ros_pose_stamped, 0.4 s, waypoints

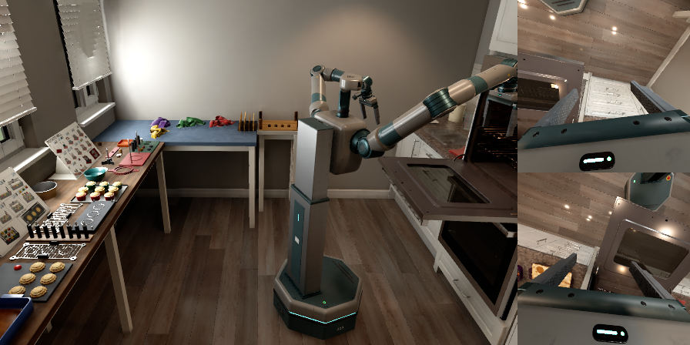R 444 -594 560, 5 -2 -100, 22 98 -1, 128. L 479 271 356, 33 -1 -94, 1 100 -1, 126. Base. Camera -1117 -1617 1057, 35 84 -42, 92 -39 1
right_pose: {position: {x: 0.4437, y: -0.5937, z: 0.5596}, orientation: {x: 0.111, y: 0.993, z: -0.008, w: 0.026}}
right_gripper: {position: 0.1280}
left_pose: {position: {x: 0.4789, y: 0.2707, z: 0.3562}, orientation: {x: 0.003, y: 0.986, z: -0.004, w: 0.166}}
left_gripper: {position: 0.1263}
base: {forward: 0.0000, left: 0.0000, turn_left: 0.000}

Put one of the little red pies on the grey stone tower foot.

right_pose: {position: {x: 0.3935, y: -0.6195, z: 0.4567}, orientation: {x: 0.162, y: 0.986, z: 0.030, w: 0.032}}
left_pose: {position: {x: 0.4789, y: 0.2706, z: 0.3564}, orientation: {x: 0.003, y: 0.986, z: -0.003, w: 0.167}}
